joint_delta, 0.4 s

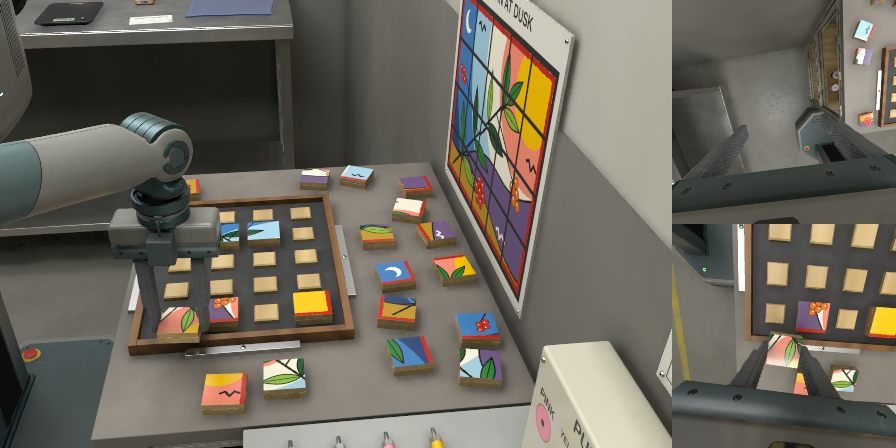R joints 103 80 -114 127 -95 80 141, 427 -438 60, -1 0 -100, 100 -6 -1, 53. L joints 101 56 -73 108 -75 113 -124, 528 341 311, 0 0 -100, 0 -100 0, 128. Torso joints 678. Base. Camera 568 -1169 673, 8 84 -54, 100 -10 0

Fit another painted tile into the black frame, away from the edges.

R479321512422534458562494 L501501501501502501501500 B500500500
